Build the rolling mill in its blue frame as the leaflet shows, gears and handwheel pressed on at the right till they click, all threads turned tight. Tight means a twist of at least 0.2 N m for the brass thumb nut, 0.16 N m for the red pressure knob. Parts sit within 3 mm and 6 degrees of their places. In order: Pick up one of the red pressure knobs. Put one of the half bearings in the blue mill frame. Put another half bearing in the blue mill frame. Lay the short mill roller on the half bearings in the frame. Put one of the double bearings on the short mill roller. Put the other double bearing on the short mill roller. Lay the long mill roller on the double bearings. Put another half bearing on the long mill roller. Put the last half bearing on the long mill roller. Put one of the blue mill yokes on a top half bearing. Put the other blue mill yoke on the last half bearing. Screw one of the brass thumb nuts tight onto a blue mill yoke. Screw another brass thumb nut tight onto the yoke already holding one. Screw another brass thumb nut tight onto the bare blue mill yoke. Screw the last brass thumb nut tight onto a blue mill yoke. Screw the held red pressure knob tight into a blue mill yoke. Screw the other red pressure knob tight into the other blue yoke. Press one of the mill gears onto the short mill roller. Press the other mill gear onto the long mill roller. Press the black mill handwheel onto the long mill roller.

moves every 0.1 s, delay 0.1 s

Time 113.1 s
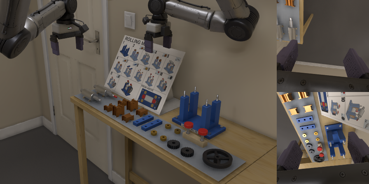C524 R521595575500600500575500566094e591558535 L431591556500600500425500434094e406557479

hold
L500500499
L499502497500500499500
L497506492500500497500e501507489
L494509486500500496500e502512481
L492512479501499495500e502515473
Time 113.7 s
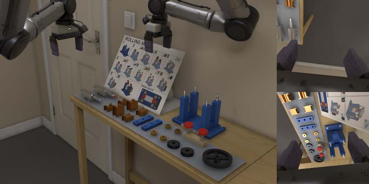C524 R521594575500600500575500566094e591558535 L431592554502600500425501434094e406558477

L489515473501499494500e502518466
L486518467501499494500e504519459
L482519461501498494500e505519453
L479519454501497495500e507517447
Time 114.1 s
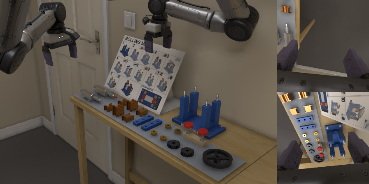C524 R521595575500600500575500566094e591558535 L426598543510599502426509433094e407566463

L477520448501497497500e508515442
L476518444501498498500e509511439
L474516441501499500500e510507438
L473512438501499502500e510502437
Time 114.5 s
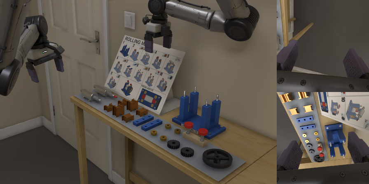C524 R521595575500600500575500566094e591558534 L417606522516599504429514431094e410572439

L474509437500499503500e510498439
L475505438499500505500e509493443
L477501441498501506500e508490448
L479497447498502506500e507488454
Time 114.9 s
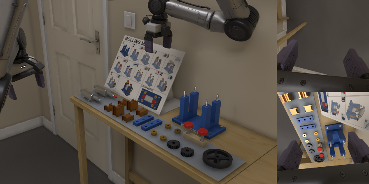C524 R521595575500600500575500566094e591558534 L405610495512599505429512430094e414571413

L482495454498503506500e505487461
L485494461498503505500e504487467
L489494469498502504500e503489475
L492495478498502503500e502491482
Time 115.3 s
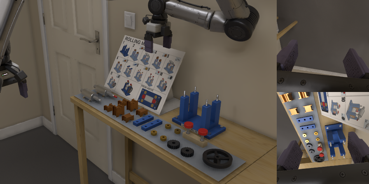C524 R521595575500600500575500566094e591558535 L398608475504600502426504433094e417566395

L495497487e501494490
L497498495499500501500
hold
hold
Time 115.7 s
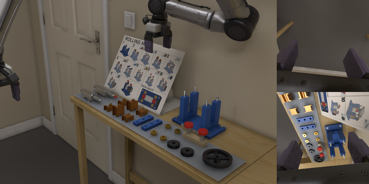C524 R521595575500600500575500566094e591558534 L395606469501600500425500434094e417563390

hold
hold
R497503497
R490509492499501500500e490510494
R480516485498502499500e480518488
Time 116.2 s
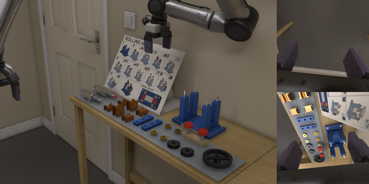C524 R519596574500600499576500565094e589559533 L395606469500600500425500434094e417563390

R470521478498502499500e470524484
R460523471499502499500e462527480
R451522465499501499500e455528479
R443517462e450525478
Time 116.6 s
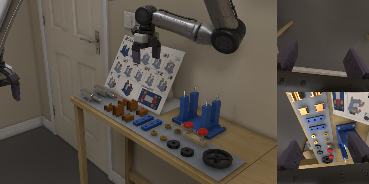C524 R506604564502600497577501563094e579567528 L395606469500600500425500434094e417563390

R440510461e447522478 L500500500
R442503463501499501500e449517480
R448498468502498502500e455512483
R458495474502498502500e464508487
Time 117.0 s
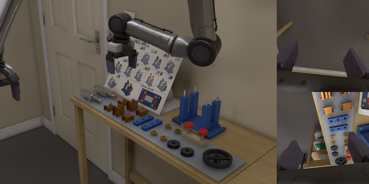C524 R481608548501600498577500564094e557577519 L395606469500600500425500434094e417563390

R471495482502498501500e475504491
R486497491
R496499498
R500500500
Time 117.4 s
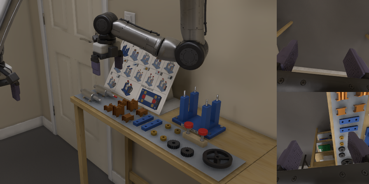C524 R471606542500600500575500566094e546579515 L395606469500600500425500434094e417563390

hold
hold
B500500499
B500500495
B500500488
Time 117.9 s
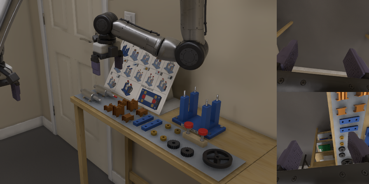C524 R471606542500600500575500566094e546579515 L395606469500600500425500434094e417563390

B501500480
B501500473
B501500467
B501500460
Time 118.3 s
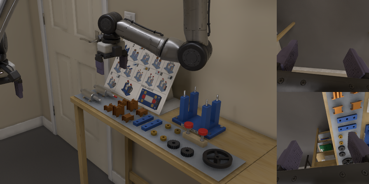C524 R477606544500600500580500560094e549579511 L396606477500600500420500440094e411563397

B502500454
B502500448
B502500443
B502501438
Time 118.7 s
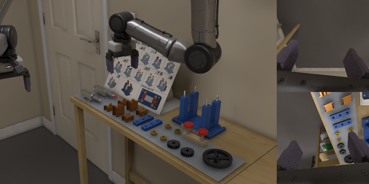C524 R487606546500600500587500549094e554579506 L397606491500600500413500451094e404563407

B502501433
B503501428
B503501424
B503501421
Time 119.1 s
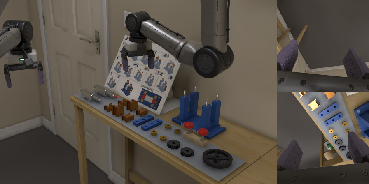C524 R502606548500600500595500530094e559579495 L404607511500600500405500469094e394563427

B503501419
B503502417
B503502415
B503502413
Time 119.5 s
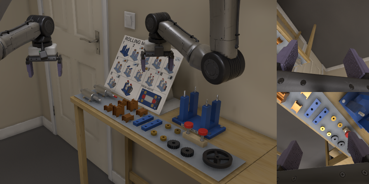C524 R520606545500600500600500507094e563579480 L416606533500600499400500493094e386563454

B503502413
B503503414
B503503415
B502503416
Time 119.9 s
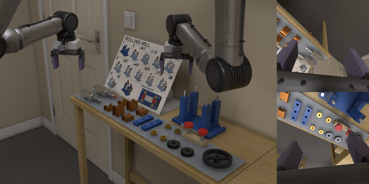C524 R540606536500600500598500478094e562579460 L436606554500600499402500522094e386563490

B502503417
B502502420
B502502422
B501503426
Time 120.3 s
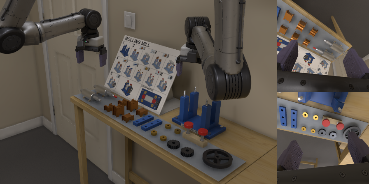C524 R552606526500600500591500458094e559579448 L455606566500600500409500542094e391563511

B501503431
B501502435
B500502440
B500502445
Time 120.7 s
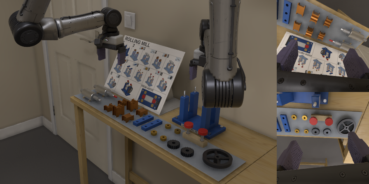C524 R563606512500600500579500439094e550579434 L477606573500600500421500561094e403563536

B501502451
B501502457
B500501463
B500501470
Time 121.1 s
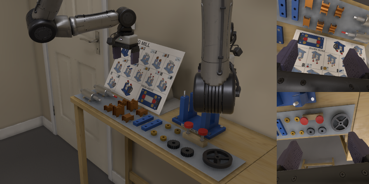C524 R566606504500600500571500430094e546579428 L488606574500600500429500570094e411563546

B500500477
B500500484
B500500490
hold
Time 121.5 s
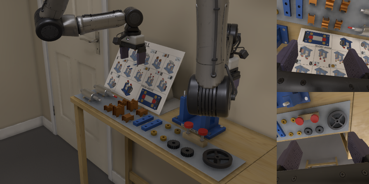C524 R568606499500600500567500425094e542579424 L495606574500600500433500575094e416563552

hold
hold
hold
R500501500 L500501500
R500506500e500506500 L500506500e500506500
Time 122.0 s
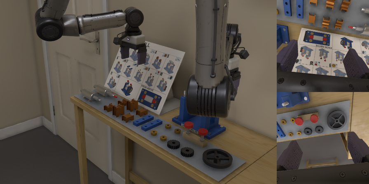C524 R568606499500600500566500425094e542579424 L495606575500600500433500575094e416563552

R500513500e500514500 L500513500e500514500
R500521500e500520500 L500521500e500520500
R500526500e500521499 L500526500e500522499
R500525500e499521499 L500525500e500522499
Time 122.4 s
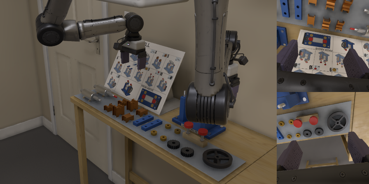C524 R568615499500600500566500425094e542586424 L495615575500600500433500575094e417570552

R500523500e499521499 L500523499e500521499
R500521500e500521500 L500521500e500521500
R500521500e500521500 L500521500e500521500
R500520500e500521500 L500520500e500521500
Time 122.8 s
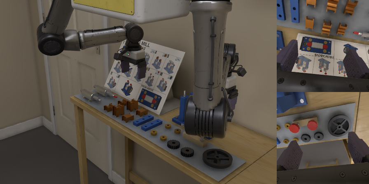C524 R568623499500600500566500425094e542593424 L495623574500600500433500575094e417577552

R500520500e500521500 L500520500e500521500
R500519500e500521500 L500519500e500521501
R500516500e501521501 L500516500e500520502
R500509500e501515501 L500509501e500514502
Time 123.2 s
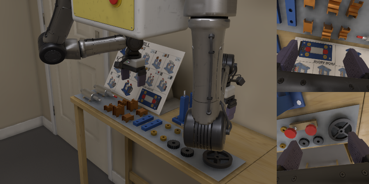C524 R568632499500600500566500425094e542604424 L495632574500600500433500575094e416588552

hold
L500500500
hold
hold
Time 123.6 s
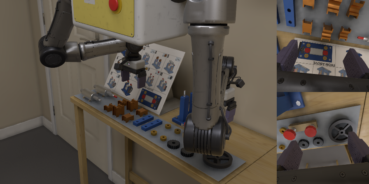C524 R568633499500600500566500425094e542606424 L495633575500600500433500575094e416590552

R499501501500499500460 L500501500500501500460
R493505506500494500460 L498501500500507500460
R486510513500488500460 L495503500500514500460
R478516522500480500500 L492504500500522500500
R471519528500474500460 L490506499500529500460
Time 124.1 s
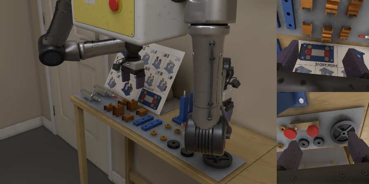C524 R564636503500600500575500434086e543606427 L494634574500600500445500583082e414586556

R469521530500472500465 L489506500500532500462
R470520528501472501500 L489506499500532500500
R476516522501478501500 L490506499500532500500
R483511515500485500500 L490506499499533500500
